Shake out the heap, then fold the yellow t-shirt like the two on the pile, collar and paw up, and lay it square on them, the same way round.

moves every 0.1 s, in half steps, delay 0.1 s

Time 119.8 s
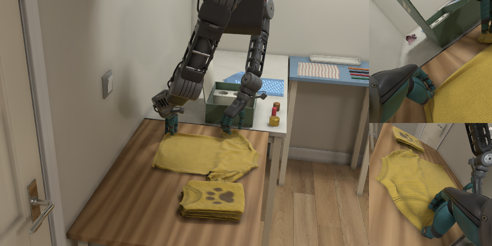C525 R557728718502600506419504441050t515514625i521579626m504579625r487580622e587609785 L486733713499600496480496402000t516452621i524443625m503445624r488448622e502637619

R502508501496508516500
R500504500497504510500
hold
R501500498
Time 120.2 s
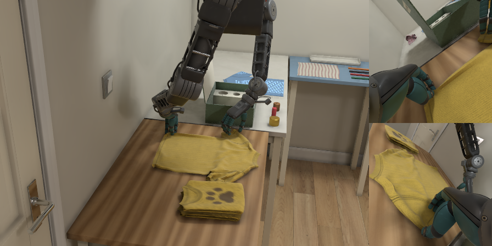C525 R557729718490599502416493446050t515514625i521579626m504579625r487580622e588611783 L486733713499600496480496402000t516452621i524443625m503445624r488448622e502637619

hold
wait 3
R500504500
R500510500
R500514500
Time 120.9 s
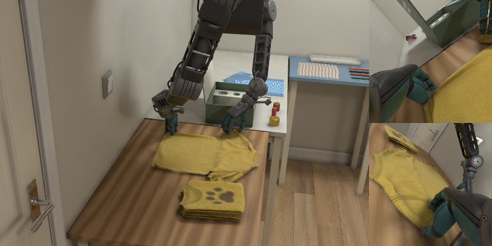C525 R557730718490599503416493446050t515514625i521579626m504579625r487580622e588611782 L486733713499600496480496402000t516452621i524443625m503445624r488448622e502637619

R500512500
R502512501
R503512499
R501512498
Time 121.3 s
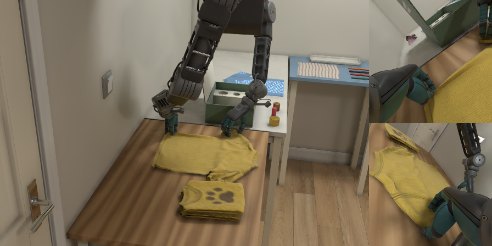C525 R557732718490600503416493446050t514514624i521579626m504579625r487580622e588612781 L486733713499600496480496402000t516452621i524443625m503445624r488448622e502637619

R500500500 L500500500500500500500
Rt502500500
hold
hold
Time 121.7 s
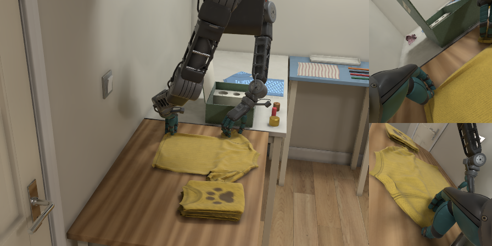C525 R557732718491600503416494446050t515514624i521579626m504579625r487580622e588612781 L486733713499600496480496402000t516452620i524443625m503445624r488448622e502637619

hold
hold
Rt500504500i500498500m500499500r500494500
R498502499t501513499i500493499m500496499
R498504499t501521497i500488498m500494499
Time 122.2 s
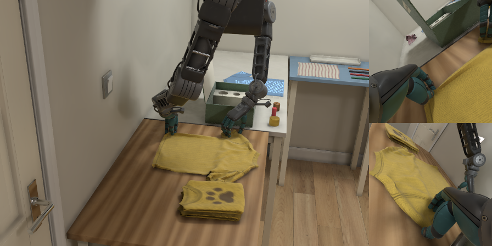C525 R557732718490600503416493446049t515515624i521579626m504579625r487579622e588612781 L486733713499600496480496402000t516451620i524443625m503445624r488448622e502637619

R498506499t501519496i500489498m500493498r500497500
Rt501509498i500494499m500495499r500495500
Rt500500501i500498500m500496500r500494500
R500504500t499495502i500500501r500494500
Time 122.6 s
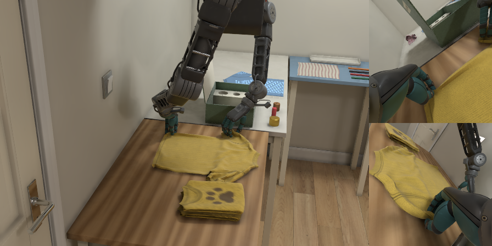C525 R557733718490599503416493446020t516534621i521567624m504572624r487571622e588613781 L486733713499600496480496402000t516451620i524443625m503445624r488448622e502637619

R500506500t499494502i500501501m500499501
R500508500m500499501r500497500
Rt500494502r500498500
R499506502t500494502r500499500
R499504502t500491502i500503501m500502500r500503500
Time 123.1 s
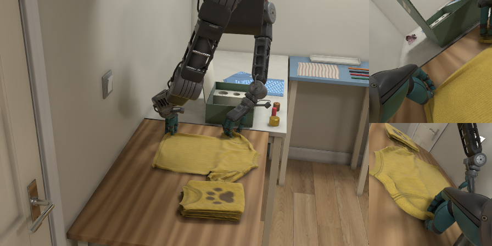C525 R557733718490600502416493446021t515533622i521567625m504570625r487565622e588613781 L486733713499600496480496402000t516452621i524443625m503445624r488448622e502637619

Rt500488502i500506501m500504500r500508500
Rt500487502i500507501m500505500r500510500
Rt500485502i500506500r500507500
Rt500484502i500505500
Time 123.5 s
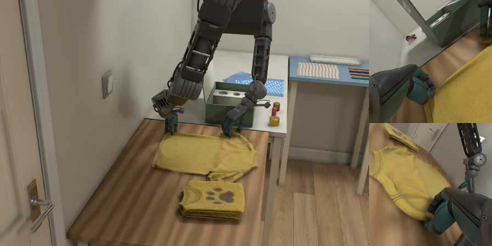C525 R556733717490599502416493446029t515529623i521573626m504574625r487574622e588613781 L486733713499600496480496402000t516451620i524443625m503445624r488448622e502637619

Rt500483502i500502500
Rt499483502
Rt500495502i500499500r500495500
R506506506t500504500i500495499m500498499
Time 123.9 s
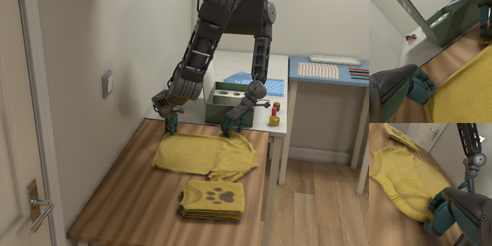C525 R556733717490600502416493446036t515524623i521576626m504575625r487574622e588613781 L486733713499600496480496402000t516451620i524443625m503445624r488448622e502637619

R504504505500500500500t501513498i500491498m500495499
Rt502523493i500485497m500492498r500498500
R498504499t503525491i500485496m500491498r500498500
Rt501515495i500490498r500496500
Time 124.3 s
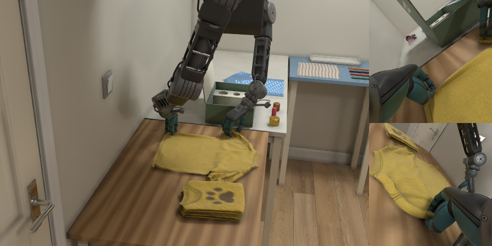C525 R557733718490600502416493446004t517545618i521562623m504567623r487570622e588613781 L486733713499600496480496402000t516451620i524443625m503445624r488448622e502637619

R500502500t500500501i500498500m500497500r500495500
R500504500t499494503i500500501m500500501r500495500
R500506500t499492504i500501501r500496500
R500506500t499492503i500502501m500500501r500497500
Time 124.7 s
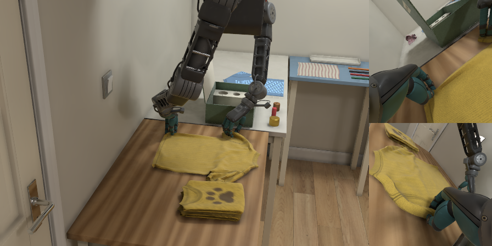C525 R557733718490599502416493446005t516543620i521561623m504565623r487565622e587613781 L486733713499600496480496402000t516451620i524443625m503445624r488448622e502637619

Rt499493503i500503502
Rt499493503i500504502
Rm500501501
R501506503t499490503i500505502m500502501r500502500
R501504503t500487503i500506502m500503501r500505500
Rt499486502i500506501r500506500
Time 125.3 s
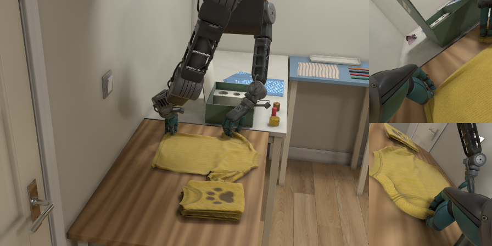C525 R556733717490599502416493446011t515538622i521563625m504566625r487564622e587613781 L486733713499600496480496402000t516451620i524443625m503445624r488448622e502637619

Rt500485502i501506501
Rt500485502i501505500
Rt500485503
Rt500485503
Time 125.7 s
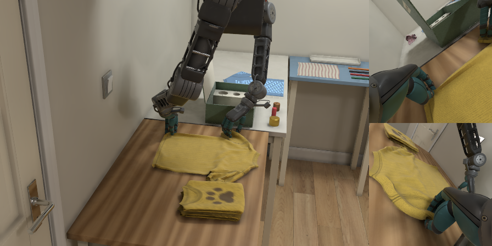C525 R556733717490599502416493446021t515532622i521569625m504568625r487569622e588613781 L486733713499600496480496402000t516451620i524443625m503445624r488448622e502637619

Rt500494502i499500500m500499500r500495500
R504506505t500504499i499494499m500497499
R504504505t501515496i499488497m500494498r500495500
Rt502522492i500485496m500492497
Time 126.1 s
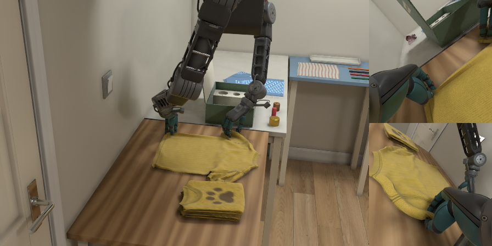C525 R557733718491600502416493446014t516535622i520564624m504565624r487564622e588613781 L486733713499600496480496402000t516451620i524443625m503445624r488448622e502637619

R500504500t502516494i500490497r500498500
Rt500501500i500498500m500498500r500497500
Rt500495502i500501501m500501501
R500504500t499493503i500502501r500498500
Rt499494503i500502501r500498500
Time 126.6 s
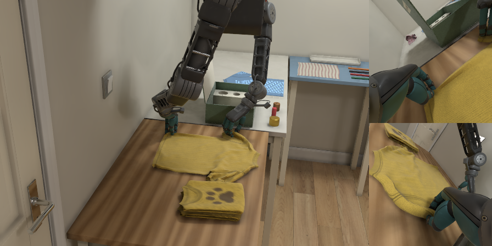C525 R556733718490599502416493446006t516540621i521559623m504562624r487560622e587613781 L486733713499600496480496402000t516451620i524443625m503445624r488448622e502637619

Rt499494502i500503501m500501501
hold
Rt500493502i500503501r500502500
Rt500495502i500504501r500501500
R500506500t501505499i500498500m500498499
Rt502514495i500493498m500495498r500499500
R500504500t502517493i500490497m501494498
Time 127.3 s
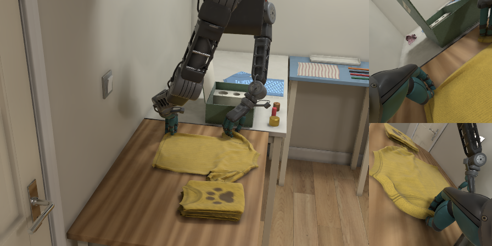C525 R556733717490599502416493446006t515540622i520561624m504562624r487560622e587613781 L486733713499600496480496402000t516451620i524443625m503445624r488448622e502637619

Rt503523488i500486494m501492497r500499500
Rt503523488i500485495r500499500
R500504500t503525487i499484494m500492497r500499500
Rt503525486r500499500
R500506500t503526485i499483493m500490496r500498500
Rt504526485
